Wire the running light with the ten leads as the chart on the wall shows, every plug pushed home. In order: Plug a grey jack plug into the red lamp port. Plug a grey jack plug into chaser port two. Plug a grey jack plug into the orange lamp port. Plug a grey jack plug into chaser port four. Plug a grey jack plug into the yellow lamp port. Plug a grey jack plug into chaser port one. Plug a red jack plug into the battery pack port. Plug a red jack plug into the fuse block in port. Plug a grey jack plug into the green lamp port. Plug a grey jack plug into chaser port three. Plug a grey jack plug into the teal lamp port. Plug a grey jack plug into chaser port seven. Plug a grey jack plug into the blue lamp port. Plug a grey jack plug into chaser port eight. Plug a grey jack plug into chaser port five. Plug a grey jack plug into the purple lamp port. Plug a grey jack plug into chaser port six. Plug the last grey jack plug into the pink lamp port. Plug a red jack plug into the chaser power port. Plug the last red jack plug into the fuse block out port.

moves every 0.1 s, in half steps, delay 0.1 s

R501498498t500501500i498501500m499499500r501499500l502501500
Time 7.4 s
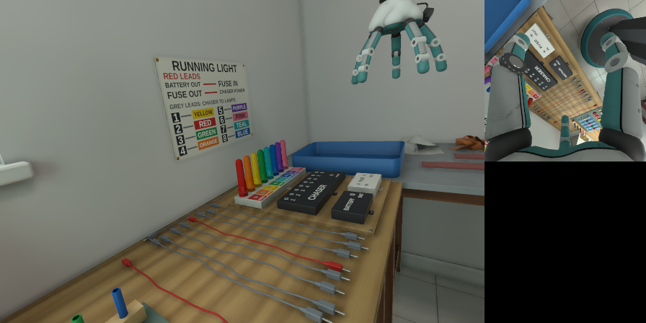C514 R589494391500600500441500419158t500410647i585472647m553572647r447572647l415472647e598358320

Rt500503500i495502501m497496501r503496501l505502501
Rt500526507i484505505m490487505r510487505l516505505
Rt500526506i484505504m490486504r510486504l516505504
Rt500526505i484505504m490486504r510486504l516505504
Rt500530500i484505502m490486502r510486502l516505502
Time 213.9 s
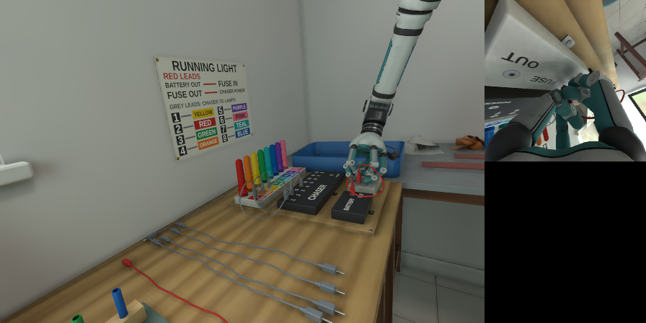C514 R581567415456579457446438442020t500529598i517499641m511492618r500489616l482499642e615434383

Ri500497503l501497503
Ri497498502
Ri494497501l503498502
Ri492496501l504497502
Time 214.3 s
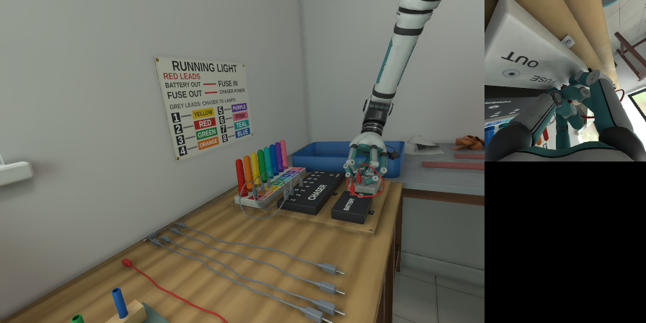C514 R581567415456579457446438442020t500529598i518496644m511492618r500489616l481496645e615434383

Ri493494500l505496501
Ri497493502l503494502
R499500497501500498500i505492503l500493501
R498494495508502489500i512493505l496492502
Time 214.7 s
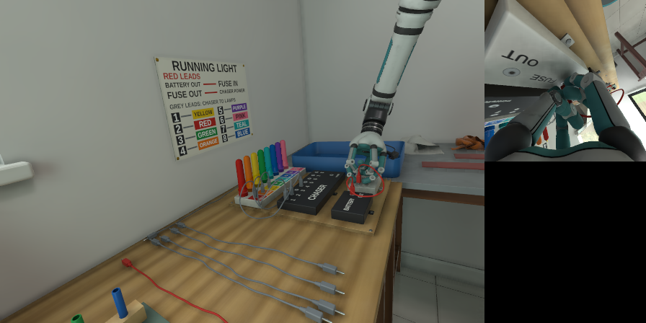C514 R581566415456579457446438442020t500529598i512494645m511492618r500489616l484495646e615434383

R497488494519506478500i511496504l494492501
R493482492527510467500
R490480490535512457500i504506499l497505499
R490478490537514454500i499505498l500506499
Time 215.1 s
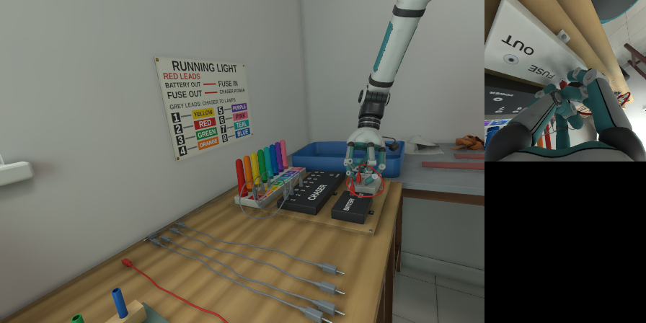C514 R580564415474593475431464437020t500529598i522491648m511492618r500489616l479489647e609422372

R490478490534512459500
R494486494522508476500i498499500l502501500
R498494499
R503498499501500498500
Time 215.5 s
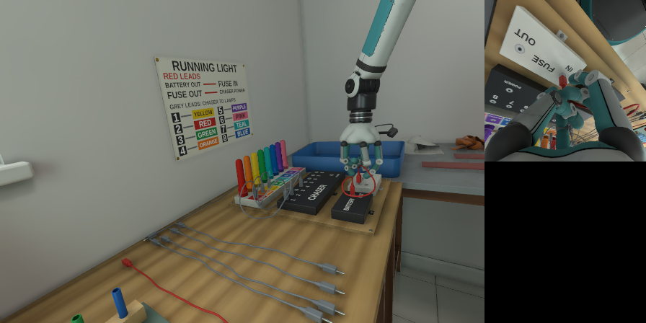C514 R579561414491599493422488438020t500529598i520494647m511492618r500489616l480494646e604416363

Ri499500500
hold
hold
hold
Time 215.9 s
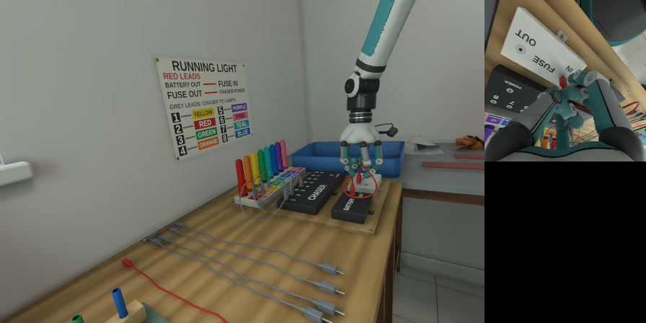C514 R579561414492599492423489438020t500529598i519494647m511492618r500489616l481494646e604416362

hold
R498496499506502494500
R496494498511504488500
R496492498511504488500
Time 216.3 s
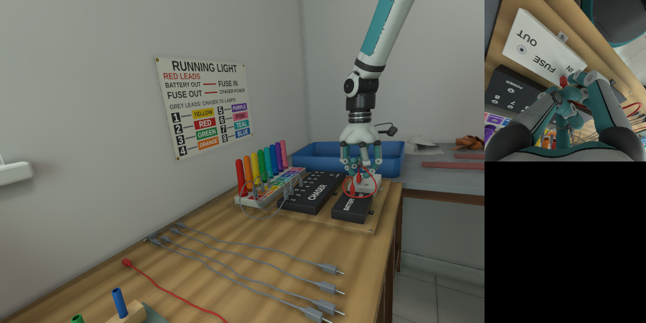C514 R579561414494600495422493438020t500529598i519494647m511492618r500489616l481494646e604416362

R499494497509502491500
hold
R501498498
hold
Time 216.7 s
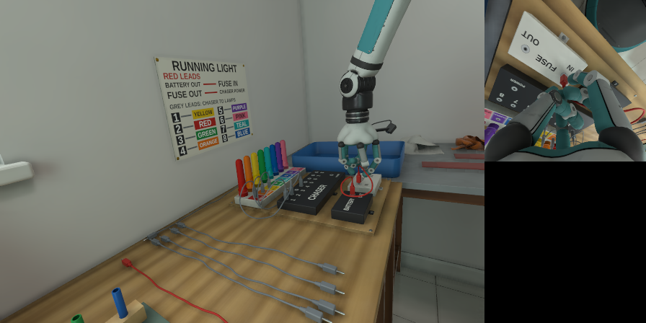C514 R578560414500600500421500439020t500529598i519494647m511492618r500489616l481494646e602414359

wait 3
Ri493502500l507502500
hold
Ri492502499l507502499
Ri490503497l509503497
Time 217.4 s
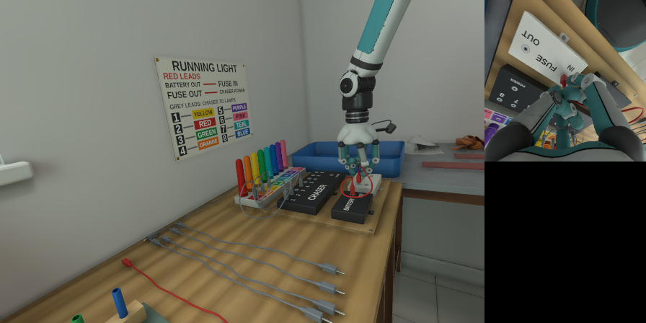C514 R578560414500600500421500439020t500529598i513496647m511492618r500489616l487495647e602414359

Ri490503496l510504496
Ri490504495l510503496
Ri488504493l510503495
Rl510503495
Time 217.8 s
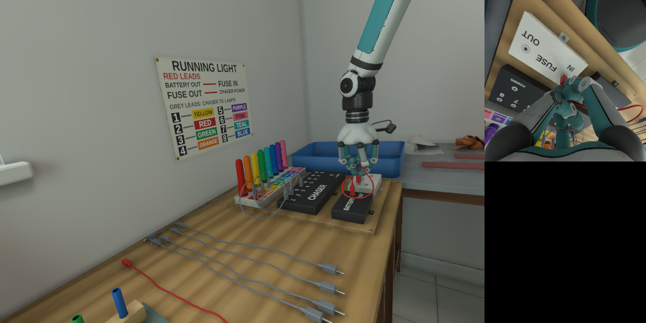C514 R578560414500600500421500439019t500529598i509498646m511492618r500489616l492498645e602414359

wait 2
Ri488502493l510501494
R503500499
R503504499498502499500
R503508499
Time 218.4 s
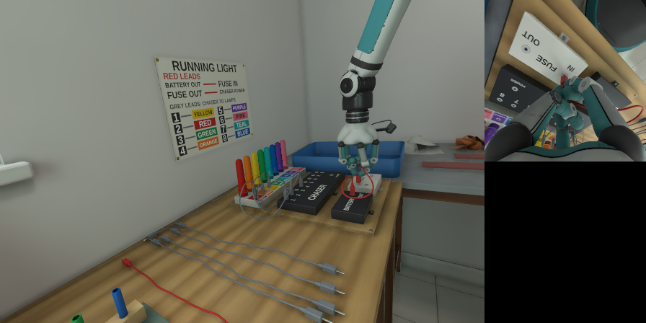C514 R578560414500600500420500439020t500529598i509498646m511492618r500489616l492499645e602415360

R503514499
R505518498
R505520498i489501494
R504520497
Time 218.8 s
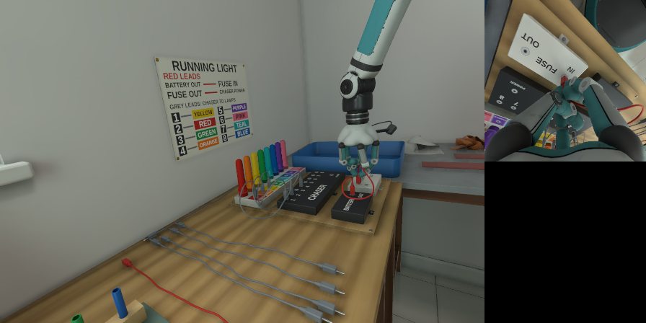C514 R579562414500600500420500440019t500529598i509499645m511492618r500489616l491500645e601416361

R505518496i488501494
hold
R504520497
R503520499
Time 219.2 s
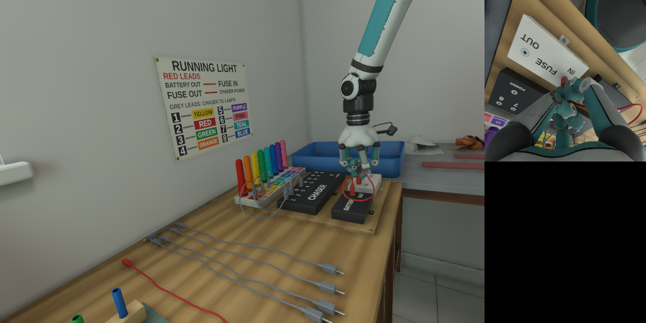C514 R579562414500600500420500440019t500529598i509500644m511492618r500489616l491500645e601416361

R504518497
R504518497
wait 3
R504514497
R504508497
R504502497
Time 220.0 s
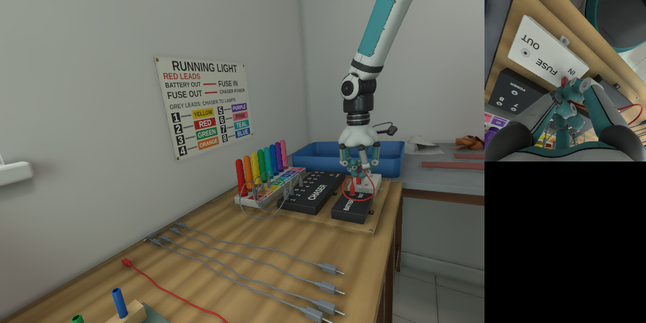C514 R579562415500600500420500440019t500529598i509501644m511492618r500489616l491501645e602416361

R504498497
hold
hold
Ri488501493
Ri506498500l493498500
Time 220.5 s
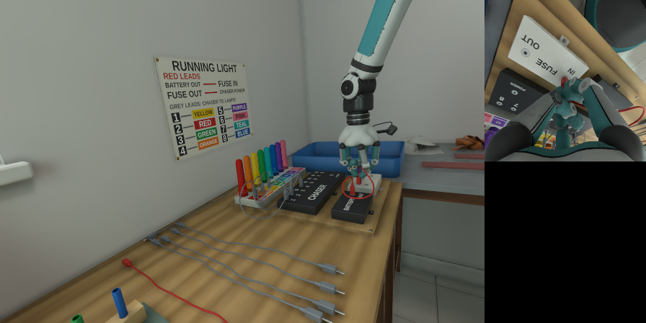C514 R579561415500600500420500440019t500529598i509500645m511492618r500489616l491501645e602415361

hold
Ri506498500
Ri507498500l494497500
Ri507496501l493496501
